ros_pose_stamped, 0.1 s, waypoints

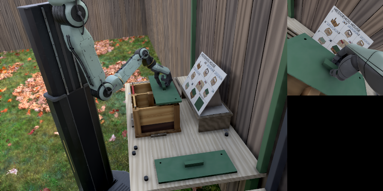R 173 501 241, 0 0 -100, 71 71 0, 16, tips 19 38 149, 30 73 150, 8 73 150, -14 51 67. Base. Camera 944 -545 897, -59 64 -49, 77 63 -9
pose: {position: {x: 0.1727, y: 0.5014, z: 0.2406}, orientation: {x: 0.381, y: 0.924, z: 0.001, w: 0.001}}
gripper: {position: 0.0158}
thumb: {thumb_x: 0.0192, thumb_y: 0.0378, thumb_z: 0.1485}
index: {index_x: 0.0304, index_y: 0.0728, index_z: 0.1500}
middle: {middle_x: 0.0084, middle_y: 0.0728, middle_z: 0.1498}
ring: {ring_x: -0.0142, ring_y: 0.0514, ring_z: 0.0670}
base: {forward: 0.0000, left: 0.0000, turn_left: 0.000}

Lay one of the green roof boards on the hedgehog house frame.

pose: {position: {x: 0.1719, y: 0.5014, z: 0.2396}, orientation: {x: 0.378, y: 0.926, z: 0.000, w: 0.001}}
gripper: {position: 0.0012}
thumb: {thumb_x: 0.0225, thumb_y: 0.0674, thumb_z: 0.1368}
index: {index_x: 0.0280, index_y: 0.0575, index_z: 0.1443}
middle: {middle_x: 0.0072, middle_y: 0.0580, middle_z: 0.1427}
ring: {ring_x: -0.0143, ring_y: 0.0514, ring_z: 0.0669}
base: {forward: -0.0005, left: 0.0000, turn_left: 0.000}
